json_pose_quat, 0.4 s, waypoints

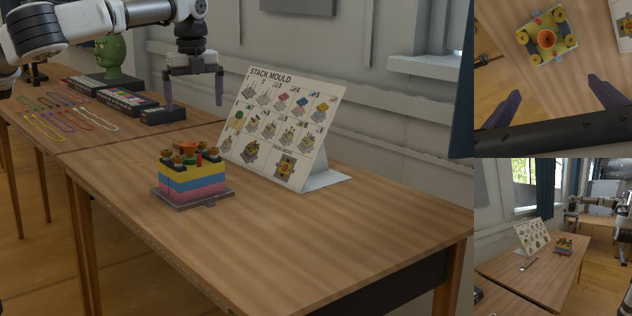R 704 -116 261, 1 0 -100, 100 9 1, 110. Base. Camera 482 -1349 564, 24 91 -33, 97 -26 -2
{"arm": {"position": [0.704, -0.116, 0.261], "rotation": [0.002, 0.675, 0.737, 0.002], "gripper": 0.110}, "base": [0.000, 0.000, 0.000]}

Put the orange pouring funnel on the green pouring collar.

{"done": true}
